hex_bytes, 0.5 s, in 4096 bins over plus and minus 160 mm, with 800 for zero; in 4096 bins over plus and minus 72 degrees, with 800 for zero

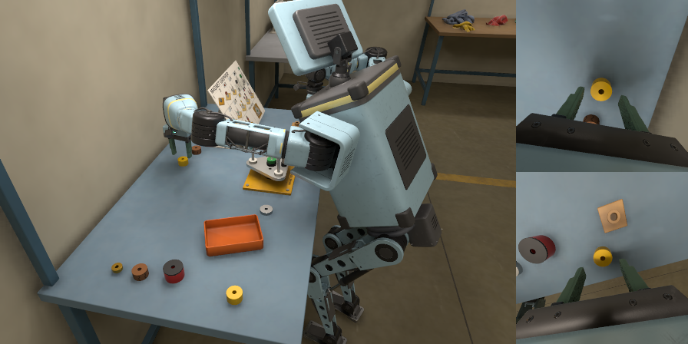R 243 698 1494, 1 100 0, 30 0 95, 62. L -318 723 1222, 0 100 0, -92 0 38, 63. Base. Camera 774, -1 56 83, 100 1 0

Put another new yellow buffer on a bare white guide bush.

8008008008008008007088077F392D8008008006E8800800800
